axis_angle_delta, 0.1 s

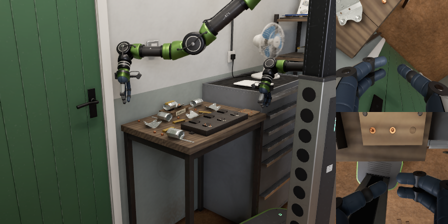R 284 -85 58, 0 0 -100, 29 -96 0, 13, tips 0 -16 130, 12 15 131, -12 14 130. L 494 680 183, 0 0 -100, -77 64 0, 17, tips 0 17 146, 12 -17 147, -12 -17 147. Base. Camera -890 1354 558, 80 -53 -28, -56 -83 -2

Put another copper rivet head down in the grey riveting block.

right position: 1.5 0.2 -0.1; thumb: 0.0 0.0 0.0; index: 0.0 0.0 0.0; middle: 0.0 0.0 0.0
left position: 0.0 -0.1 0.0; rotation: 0.97 0.06 -0.23 0.1; gripper: 1.7; thumb: 0.0 0.0 0.0; index: 0.0 -0.1 0.0; middle: 0.0 -0.1 0.0
base: 0.0 0.0 0.0
